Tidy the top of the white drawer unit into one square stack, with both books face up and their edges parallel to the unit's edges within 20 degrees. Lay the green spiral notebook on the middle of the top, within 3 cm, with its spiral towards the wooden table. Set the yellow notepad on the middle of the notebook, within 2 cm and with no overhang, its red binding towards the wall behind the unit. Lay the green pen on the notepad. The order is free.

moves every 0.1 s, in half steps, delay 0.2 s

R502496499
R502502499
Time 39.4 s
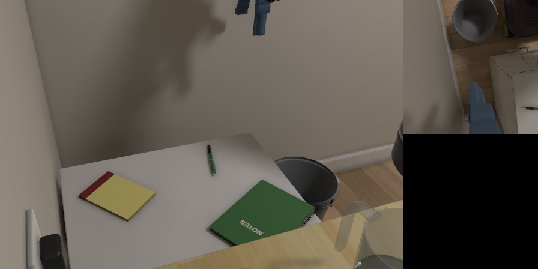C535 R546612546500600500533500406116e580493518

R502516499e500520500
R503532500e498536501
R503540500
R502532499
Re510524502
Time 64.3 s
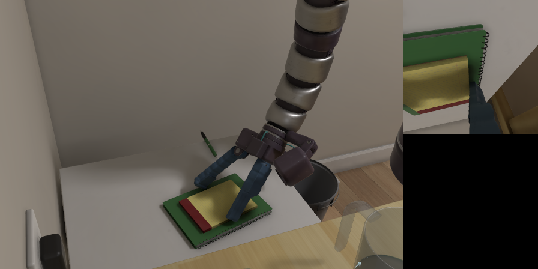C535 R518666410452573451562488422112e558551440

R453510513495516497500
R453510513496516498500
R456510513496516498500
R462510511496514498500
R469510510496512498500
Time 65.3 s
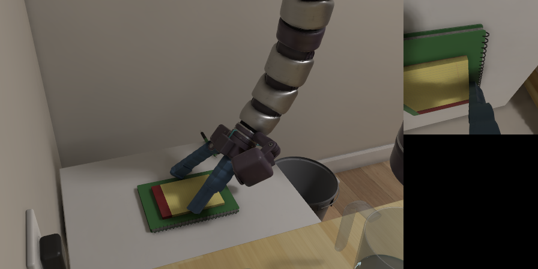C535 R498665415443573462544488411112e553550441

R502466533497514500500
R501470560497524500500
R502476580497530500490
R500484571497532500500
R497492552497536500484
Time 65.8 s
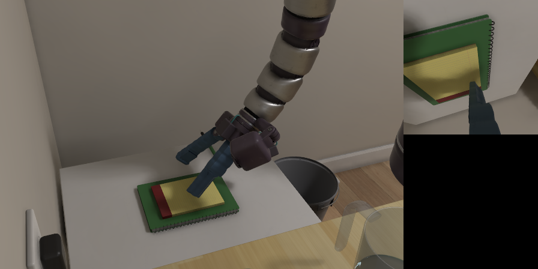C535 R498659425439572468531484406112e554545443

R500498547498536501500e498502491
R502498556500536500490
R502498561499536498500
R501496560498536501490
R502496558498536501500
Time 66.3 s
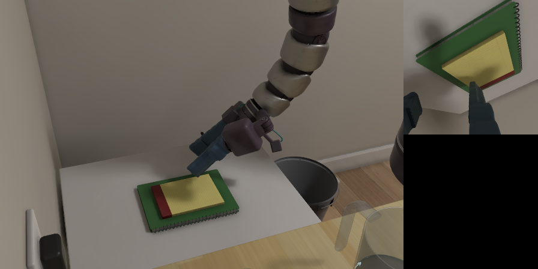C535 R498658441432572487499481402083e555543445

R502498561500536500490
R502498561500536500500
R503496560497536500490
R503496560497536500500
R503496560500536500490
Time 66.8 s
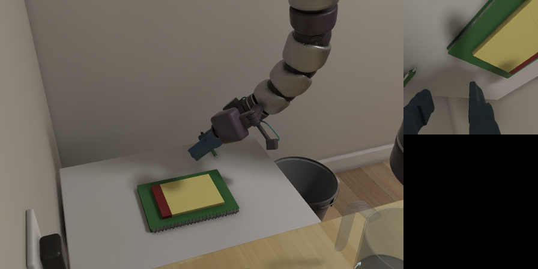C535 R499658458431572508467479408060e554543446

R503496560500536500500
R503496560500536500490
R505496559500536500500
R506496560500538500490
R505496553498536501500
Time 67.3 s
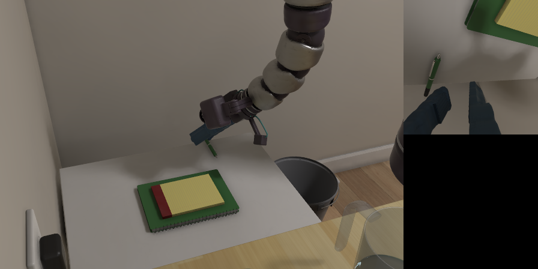C535 R499658475437572528439476425034e553542448

R503498544498534501500
R503502544499530498500
R507506549499524498500
R507512557498522501500
R504518557500522503497
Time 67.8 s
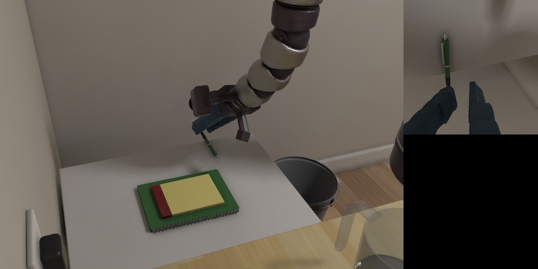C535 R500659488449574544418475448024e550543449

R505516543500518500500
R506510526500512500500
R502502512
hold
R502494499
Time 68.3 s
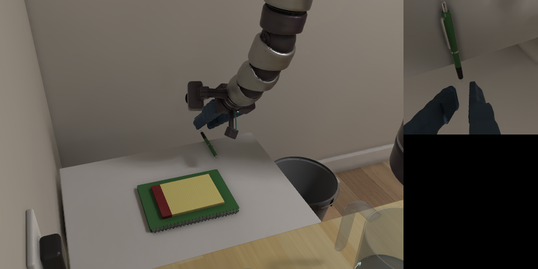C535 R501664500457574551411474462021e547547455

hold
hold
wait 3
R499496498
hold
hold
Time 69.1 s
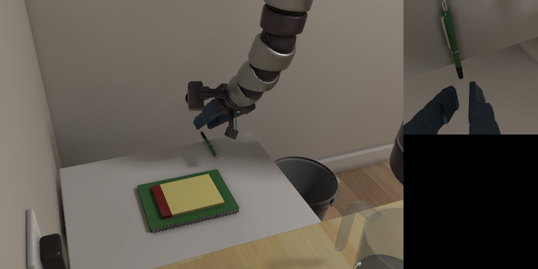C535 R501664500457574551411474462021e547548456

hold
R503498500500504500500
R506502500500506500500
R506508500500510500500
R507512502500512500500
R506516500
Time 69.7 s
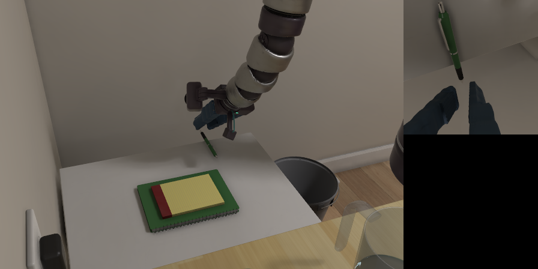C535 R501665501458574552410474465021e547548455

R502518499
R499518498
R497516497
R497510497
R499502498501500502494
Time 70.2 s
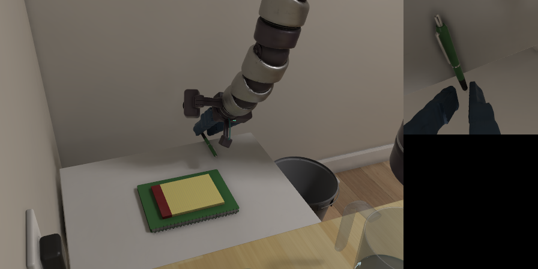C535 R501670501461574554408475469021e546554453

R504498502
R508498501
hold
R503496500
hold
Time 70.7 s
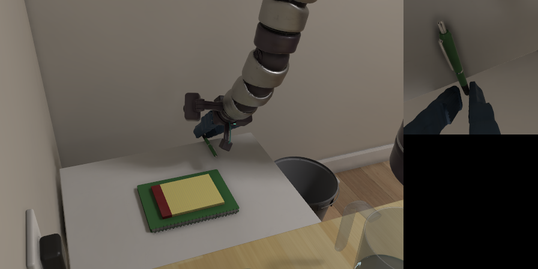C535 R502672501461574555409474469015e546556452

R502496499500500500491
R502496499
hold
hold
R500492500
R500484500
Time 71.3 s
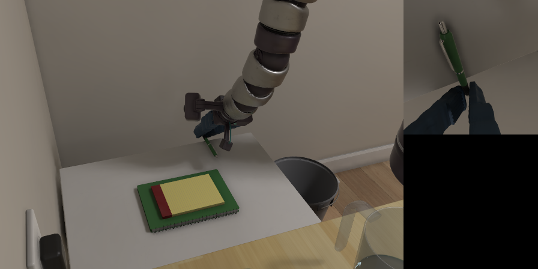C535 R502672501461574555409475469008e546556452

R502472499
R503458497
R502454493
R503456485
R500462479
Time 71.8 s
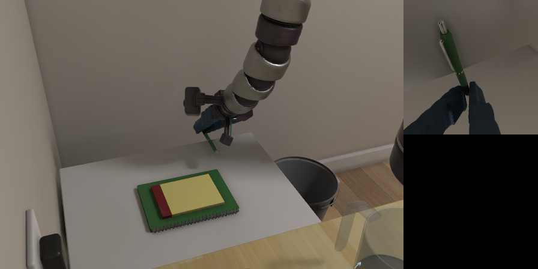C535 R501666500460574554409474468008e546551453

R500470482
R501484489
hold
hold
hold
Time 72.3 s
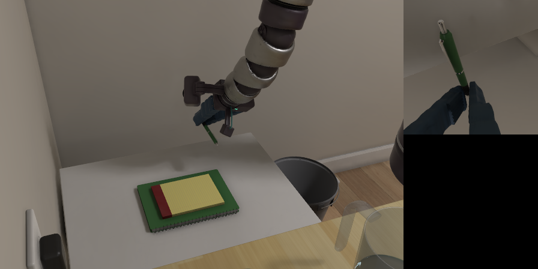C535 R501658496460574554409474469008e547543450

hold
R499494490500496500500
R493490477500492500500
R484486453501484502500
R479484434501476502500
R477486433501470504500
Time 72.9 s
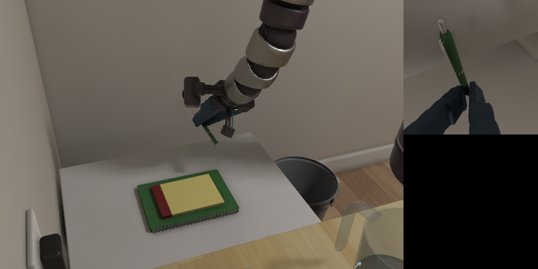C535 R500658494459574553409475466008e547542448

R479490442501466504500
R482494445500464503500
R481494443500466503500
R480496439500466503500
R481496437501464502500
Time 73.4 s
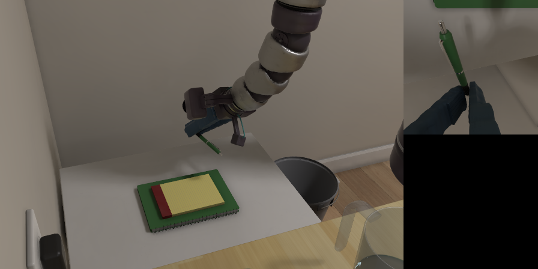C535 R495656477444572541423473442008e550541441

R482496439501464502500
R484498438500464503500
R484498438500464503500
R483498436500464503500
R481496437500464503500
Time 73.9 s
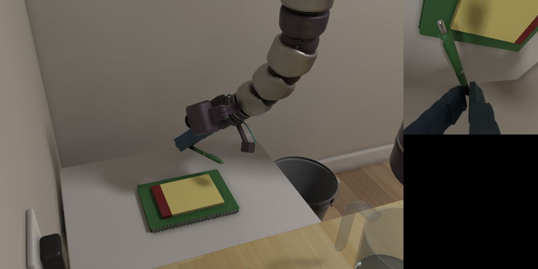C535 R489655460432570522447473419008e551542439

R482496439500464503500
R485496445501464504500
R487498453500466503500
R487502451500470503500
R485506442500476503500
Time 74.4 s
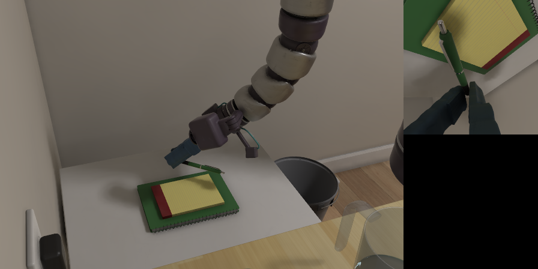C535 R484655444427568500477474406008e551544439

R485512439500478503500
R487514448498478501500
R493516467498484501500
R498516486
R499514496498498501500
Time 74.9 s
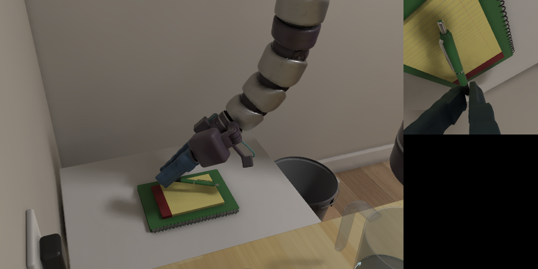C535 R480659429428567483499475403008e550548440

R500510500
R500504500
hold
hold
hold
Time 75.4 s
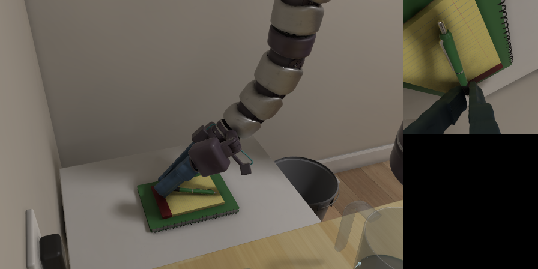C535 R479663427428566481503475403008e549553441

R503498500500500500506
hold
hold
R500496500
R500496500500500500503
R502494499
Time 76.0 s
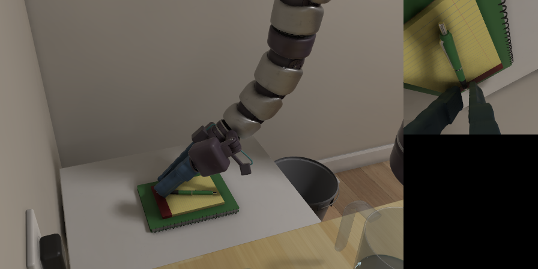C535 R479663427428566480503474403014e549553441

R502490499
R502480499
R506468500500500500507
R513456502
R527450504506494500525
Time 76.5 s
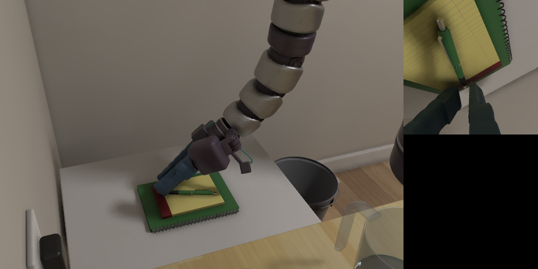C535 R479661427428567480503474403017e549551441

R548452504513488497500
R560448506515484496540
R575446508516482494527
R575446508517482496538
R572452507516484494500
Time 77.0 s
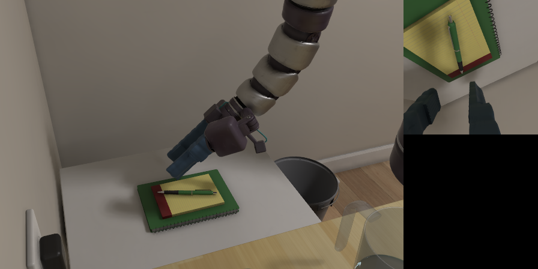C535 R489649429430569480510481402059e555537437

R555462506513488494516
R535476504509492498500
R518484500504494499500
R510494499
Re496492511
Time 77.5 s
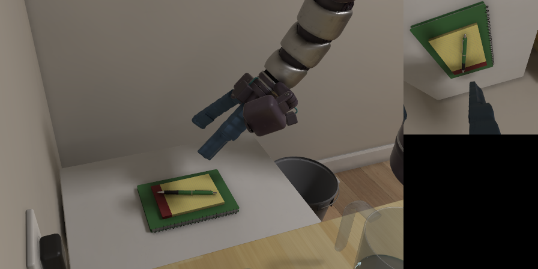C535 R505637430435573480522493403105e564524430

Re496494511
hold
hold
hold
hold
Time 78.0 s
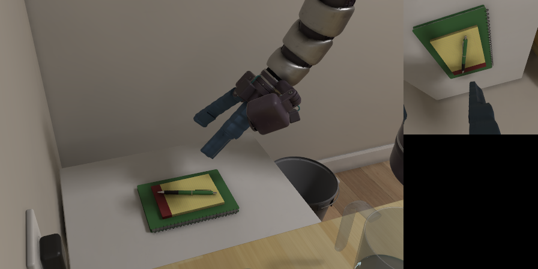C535 R506637430436574480523494403105e564522431

hold
R503498500
hold
hold
hold
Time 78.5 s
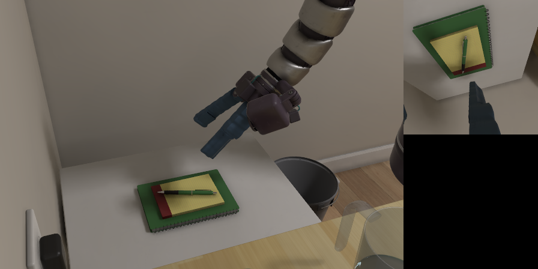C535 R506637430436574480523494403105e564522432

hold
hold
hold
hold
hold
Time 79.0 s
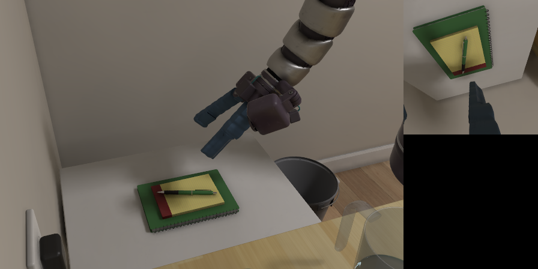C535 R506637430436574480523494403105e564522432

done
